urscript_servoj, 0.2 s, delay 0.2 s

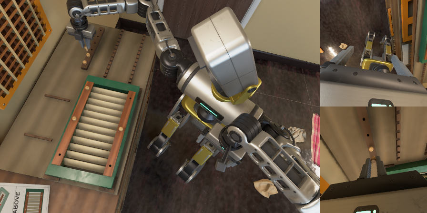R joints 78 122 -79 91 -84 91 -60, 152 -648 135, 0 0 -100, -50 87 0, 16. L joints 127 37 -78 131 -45 94 -81, 216 103 285, 0 0 -100, 0 -100 0, 110. Torso joints 370. Base. Camera 527 28 950, -41 -22 -89, -65 75 12
servoj([1.3600, 2.1264, -1.3737, 1.5863, -1.4633, 1.5873, -1.0539]) # right
rq_move(217) # right
servoj([2.2224, 0.6543, -1.3695, 2.2885, -0.7859, 1.6477, -1.4194]) # left
rq_move(0) # left
set_torso([0.370])
set_base([0.000, 0.000, 0.0000])

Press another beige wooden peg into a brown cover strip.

servoj([1.3189, 1.9691, -1.2935, 1.7358, -1.4688, 1.5988, -0.7444]) # right
rq_move(255) # right
servoj([2.2219, 0.6545, -1.3697, 2.2895, -0.7867, 1.6456, -1.4189]) # left
set_torso([0.371])
